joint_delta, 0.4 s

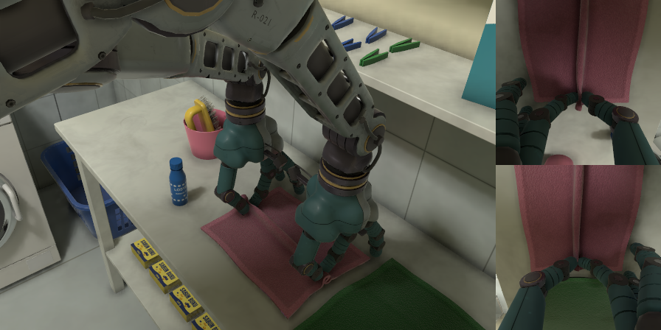R joints -8 71 -17 69 -1 41 3, 829 -141 32, 1 6 -100, 100 -1 1, 0, tips 0 -17 232, 37 127 231, 0 11 235, -37 127 231. L joints -32 96 -75 67 -105 -63 149, 836 108 32, 2 -5 -100, -100 0 -2, 1, tips 0 20 232, 37 -128 231, 0 -10 235, -37 -128 231. Torso joints 212. Camera 321 -528 753, 50 63 -60, 79 -62 1

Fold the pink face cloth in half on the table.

R490470497541497470502500t500526488i500497501m500463479r500497501 L478483501541511516476499t500474489i500504501m500538478r500504501
